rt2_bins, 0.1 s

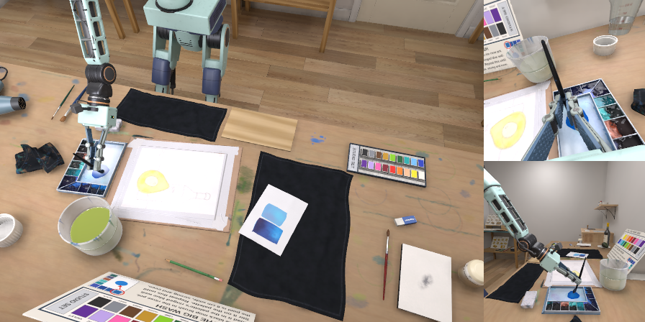R 742 1 74, 78 10 -61, 12 -99 -1, 8. Base. Camera 1142 615 936, -52 -17 -84, -28 96 -2

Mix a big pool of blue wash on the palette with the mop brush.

0 127 121 129 128 128 128 255 128 128 128
